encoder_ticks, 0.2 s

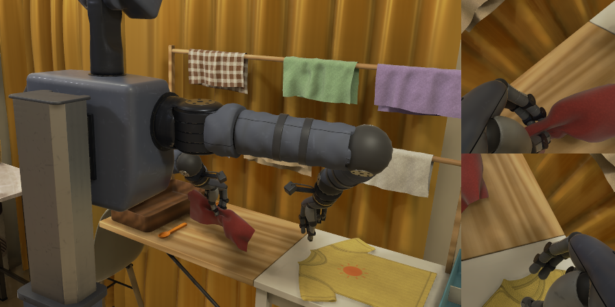R joints 92 85 -124 111 84 -24 -9, 439 -370 113, 0 0 -100, 84 55 0, 30, tips 15 24 125, 23 69 125, 6 69 125, -10 40 66, -22 39 60. L joints 55 13 -89 107 13 -88 85, 456 -68 102, 9 -3 -100, -99 14 -9, 1, tips 16 -40 123, 24 -56 125, 6 -56 124, -10 -43 56, -22 -42 51. Torso joints 772. Base. Camera -715 -689 680, 86 43 -28, 46 -89 4
3099,3017,639,3311,3005,1778,1941,30,15,24,125,23,69,125,6,69,125,-10,40,66,-22,39,60,2671,2193,1030,3261,2194,1048,3014,1,16,-40,123,24,-56,125,6,-56,124,-10,-43,56,-22,-42,51,772,0,0,2048

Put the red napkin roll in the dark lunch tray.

3099,3017,639,3311,3004,1778,1942,30,15,24,125,24,70,125,6,70,125,-10,40,66,-21,39,60,2686,2248,1040,3304,2216,1101,2973,0,17,-53,118,22,-49,122,6,-51,121,-11,-44,55,-21,-42,51,772,0,0,2048
